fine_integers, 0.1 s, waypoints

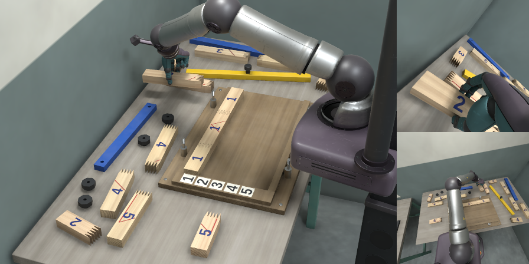R 700 -200 78, 0 0 -100, 24 -97 0, 36, tips 15 21 124, 24 71 125, 6 71 125, -9 40 59, -21 39 54. Base. Camera -267 1314 1148, 40 -70 -59, -87 -49 -2
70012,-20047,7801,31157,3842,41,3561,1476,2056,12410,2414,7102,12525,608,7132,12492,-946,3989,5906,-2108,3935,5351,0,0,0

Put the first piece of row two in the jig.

63670,-15386,11277,30316,8308,30,2126,1893,6035,10890,2171,5018,11916,525,5137,11695,-997,4120,5677,-2115,4066,5182,-25,-38,0
